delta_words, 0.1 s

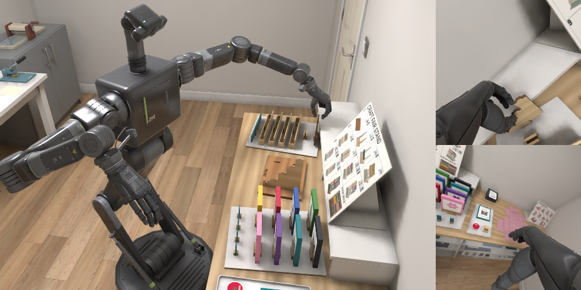R -216 766 801, 0 100 0, 84 0 -55, 96, tips 15 -12 123, 21 106 124, 4 106 125, -13 107 122, -28 104 102. L 464 966 1631, 0 100 0, -96 0 29, 20, tips 15 -29 125, 24 -65 126, 6 -64 125, -10 -40 66, -21 -39 60. Base. Camera 1128, -1 57 82, 100 1 0

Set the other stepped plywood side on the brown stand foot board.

R right 0 tipaway 0t500500500i500500500m500500500r500500500l500500500 L near 2t500500500i500500500m500500500r500500500l500500500 B500500500
